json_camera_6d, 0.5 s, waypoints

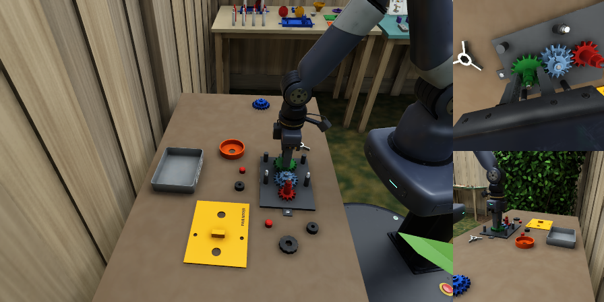R 173 21 860, 2 77 64, -10 64 -76, 32. Base. Camera 617, -2 -77 -64
{"arm": {"position": [0.173, 0.021, 0.860], "rotation": [0.995, 0.046, -0.085, -0.095, 0.639, -0.763], "gripper": 0.032}, "base": [0.000, 0.000, 0.000]}

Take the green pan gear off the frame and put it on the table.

{"arm": {"position": [0.173, 0.021, 0.860], "rotation": [0.995, 0.048, -0.082, -0.094, 0.637, -0.765], "gripper": 0.000}, "base": [0.001, 0.000, 0.000]}
